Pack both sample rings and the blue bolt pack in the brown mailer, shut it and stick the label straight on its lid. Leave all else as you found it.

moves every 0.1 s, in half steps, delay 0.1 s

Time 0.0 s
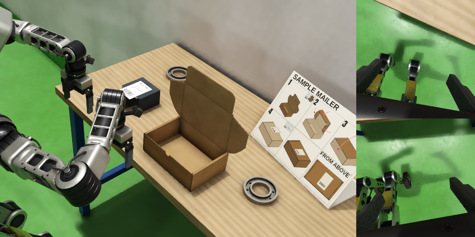C539 R471738498500600500578500437110e458693428 L431742565500600500578500437110e366688596

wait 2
R504500501502502501500
R511502501505506503500
R519504501507510502500e505524496
R526508503509514504500e509536495
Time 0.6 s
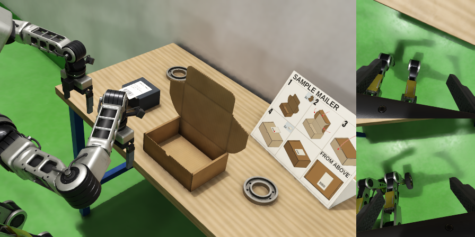C539 R472739499499600503576503435110e459694427 L431742565500600500578499437110e366688596

R531510506510516508500e512542497
R536514509511518509500e515548502
R537520513511520509500e519556509
R539524520511520511500e526562518
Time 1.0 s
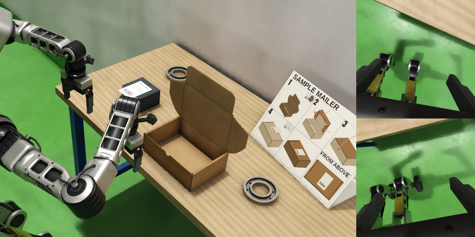C539 R479741500494599511567512427110e461703427 L431742565500600500578499437110e366688596

R539526529509518512500
R537528538507516511500e529558538 Le498500501
R533530545505512511500e532550547
R529526554502510508500e532544558
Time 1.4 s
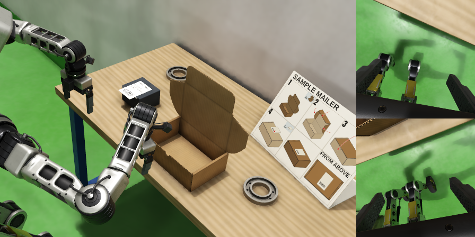C539 R487747507487597519555523420110e467716433 L432742565500600500578499437110e366687596

R525524562498508507500e532536566
R520518567495506504500e533520574
R519510569492504500500e529508577
R517502568489504497500e526496580
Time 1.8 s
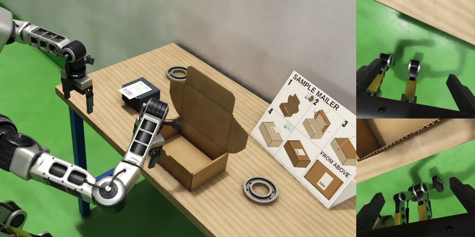C539 R492751521483597517550523417110e474724447 L432742565500600500578500437110e366688596

R514494565488504493500e521486577
R512488559489502489500e515482571
R512484553489502489500e511474563
R512482544489502489500e508472558
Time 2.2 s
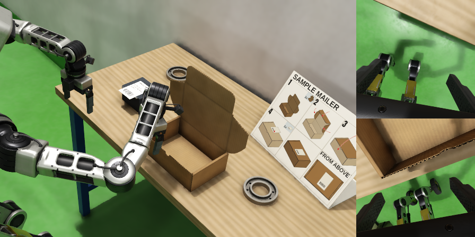C539 R495750534489599508550513414110e479722464 L432742565500600500578500437110e366687596

R510480537490502486500e504474546
R508480529492502488500e503476534
R507484519495502491500e499480527
R505490511496502495500e499486513
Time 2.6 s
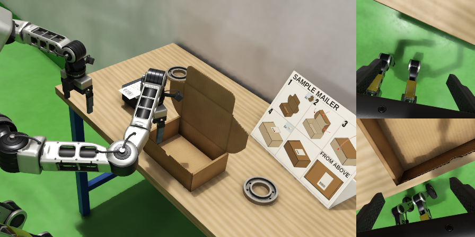C539 R497745542498600501549502413110e480716475 L431742565500600500578500437110e366687596

R502496506
R501496502499500498500
R500500500
hold
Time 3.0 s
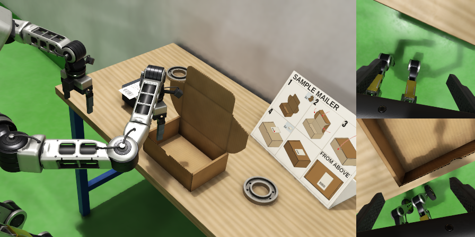C539 R498744543500600500548500412110e480714477 L432742565500600500578500437110e366687596

hold
R500500500502500499460 L489502522502498499496
R498500501502500499460 L476504548502496499488
R498500501500500500460 L464504574503494497500
R500500500500500500460 L458506588505492496491
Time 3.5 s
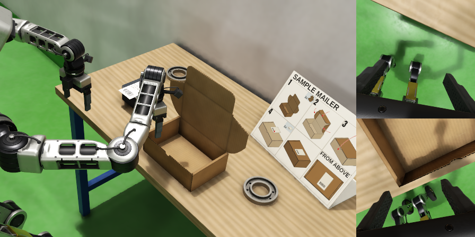C539 R497744543500600501548500412070e480714476 L429742570501600501578500438098e363687599

R500500500500500500460 L454506596506490498500
R500500500500500500486 L452506596506490498492
L452508596506490498500
L454508596506492498492
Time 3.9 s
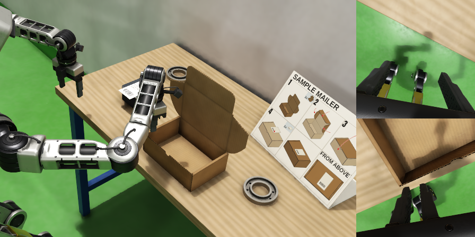C539 R497744543500600501548500412016e480714476 L420744590503600505582500443081e349689608

L454506596506492498500
L454506596506490498492e440506516
Re499492498 L454506596505490496500e444506513
L454506596505490496492
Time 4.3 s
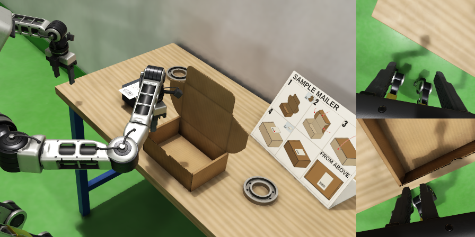C539 R497744543500600500548500412016e480714476 L409745611504600509586501449065e336691614

L452506596506492498500
L454506596506492498492
L454506596506490498500
L454506596508490498492
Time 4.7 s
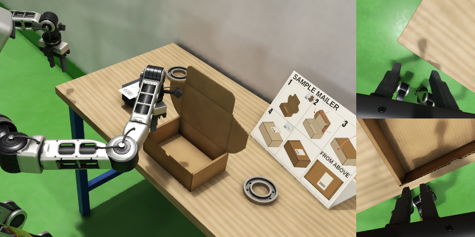C539 R497744543500600500548500412016e480713476 L399747631505599513589501455049e325694616

L454508596507492496500
L454508596505492496492
L452506596506490498500e484508502
L454506596506490498492e492502500
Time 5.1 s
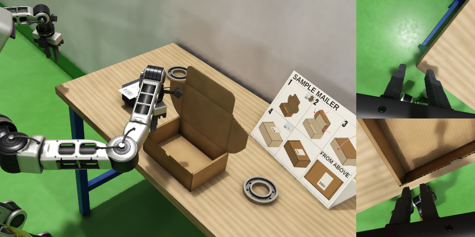C539 R497744543500600500548500412016e480713476 L389748652507598517592500461033e318698617

L454504596507490496500e497508503
L453506594507492496493
L455506587506492498500
L463506577506492498500
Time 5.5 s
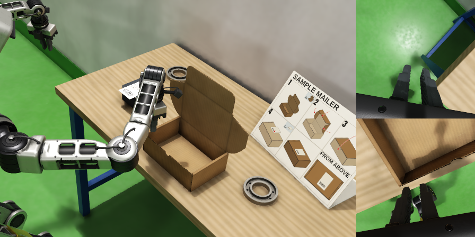C539 R497744543500600500548500412016e480713476 L379749673507597522595500467018e317700618

L474504557
L483502538502496499500
L493500519502498499500
L499500504502500499497
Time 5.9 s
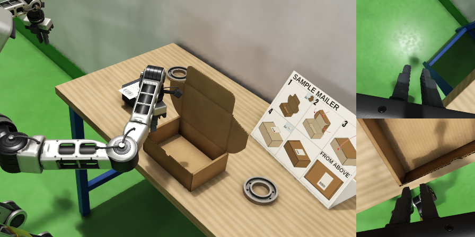C539 R497744543500600500548500412016e480713476 L372750686507597524596500472018e321702618

L500500500502500499497
hold
hold
hold
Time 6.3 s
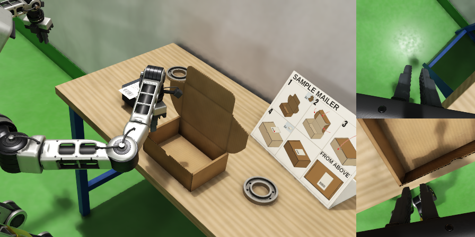C539 R497744543500600500548500412016e480713476 L372750686508596525596500472015e321702618

B500500497
B500500490
B500500478
R501500498 L502500499 B500500466
L504500499 B500500456
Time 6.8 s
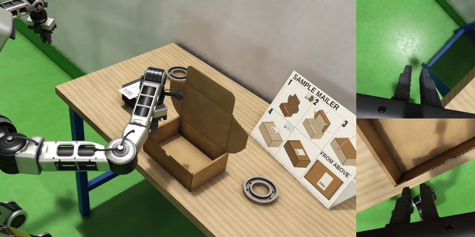C539 R499744538500600500545500411016e479713472 L378750686508596525595500469015e324702619

L504500499 B500500447
R499500498500502500500 B500500438
L502500499 B500500431
B500500426
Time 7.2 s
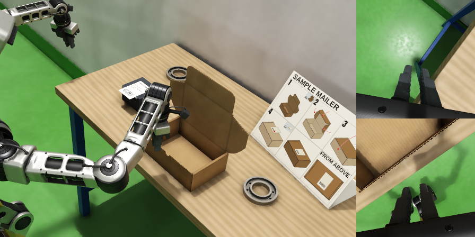C539 R503744515500600500531500405016e473713453 L407750680512597523589500454015e344702622

B500500423
B500500421
B500500421
B500500423
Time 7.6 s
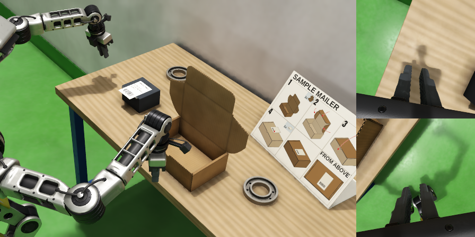C539 R502744481501600500508500400016e459713427 L447750663517597520576500435015e372702621

B500500427
R500500500 B500500432
B500500439
B500500447
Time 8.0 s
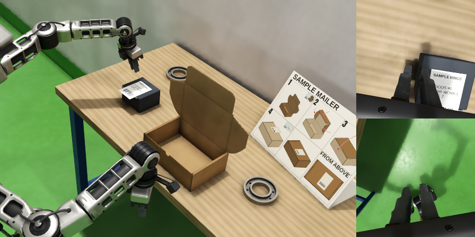C539 R494744449501600500485500401016e440713406 L480750639521597516560500420015e398702614

B500500457
R501500502 L498500501 B500500468
L499500502 B500500479
B500500490
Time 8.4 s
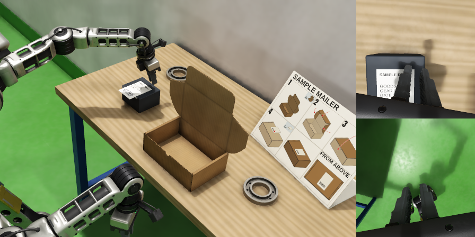C539 R486744430501600500472500404016e427713395 L497750620523597513549500413015e413702608

R501500504 L499500502 B504500497
R501498502500498500500 B513500500
R502500501 L501502502 B524500500
B535500500
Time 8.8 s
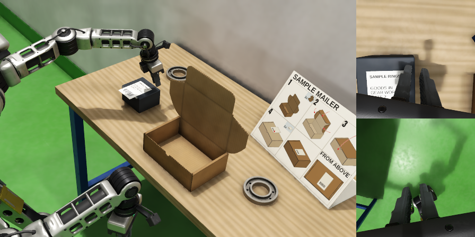C539 R487744429501600500471500404016e427713394 L501750618523596512547500412015e417702607

B544500500
R502502499 B552500500
B559500499
B564500499
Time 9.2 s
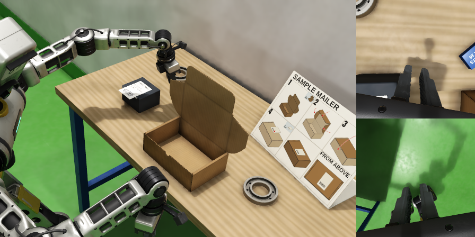C539 R505744430501600500471500404016e445713396 L519750620523596512547500412015e435702609

B567500499
B567500500
B567500500
B565500499
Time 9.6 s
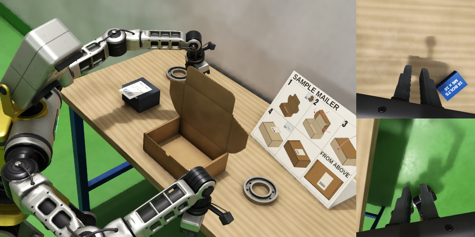C539 R533744432501600500471500404016e473713398 L548750622523596512547500412015e463702611

B560500499
B554500499
B547500500
B538500500
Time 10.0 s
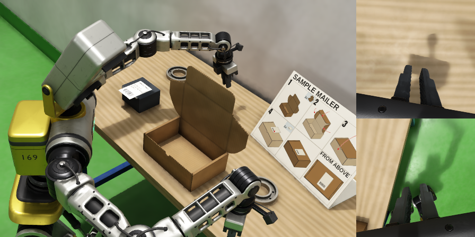C539 R559744435500600500471500404016e499713401 L574751625523597512547500412015e490702614

B528500500
B518500500
hold
B501500508
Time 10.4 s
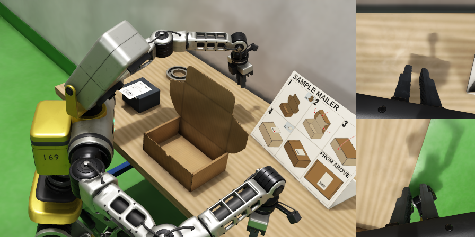C539 R573744436500600500471500404016e512713402 L588751626523597512547500412015e503702615

L498498501500500500500 B499500522
R501498502 L499500502 B500500537
R503500503 L499502502 B500500550
R501500504 L497500503 B501500561
